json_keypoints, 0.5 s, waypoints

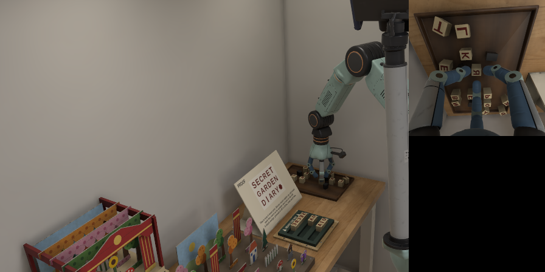R 499 22 40, 0 1 -100, 6 100 1, 28, tips 0 -22 146, 19 11 147, -19 11 147. Base. Camera -822 1017 943, 86 -33 -39, -40 -91 -10
{"arm": {"points": [499.9, 21.4, 159.6, 497.9, -1.7, 39.4, 500.9, 45.9, 39.7], "thumb": [0.0, -21.8, 146.3], "index": [19.2, 10.8, 146.6], "middle": [-18.9, 10.6, 146.8]}, "base": [0.0, 0.0, 0.000]}

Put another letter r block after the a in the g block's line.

{"arm": {"points": [499.9, 21.3, 147.9, 498.1, -1.7, 27.8, 501.1, 45.7, 28.1], "index": [19.4, 10.6, 146.4], "middle": [-19.0, 9.9, 146.8]}, "base": [-0.1, 0.0, 0.000]}
